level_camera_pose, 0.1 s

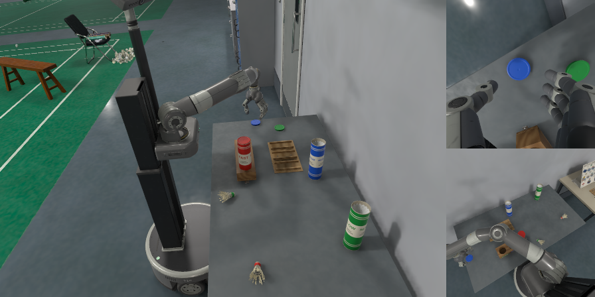R 122 1037 1796, 2 100 -2, 86 -3 -51, 92, tips 0 -59 176, 30 56 178, 0 57 178, -30 56 178. Base. Camera 1133, -6 59 80, 100 9 0
R531759699502600498586497449092t500500500i500500500m500500500r500500500 B500500500

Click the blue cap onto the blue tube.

R532766702502600499586498449092i500501500
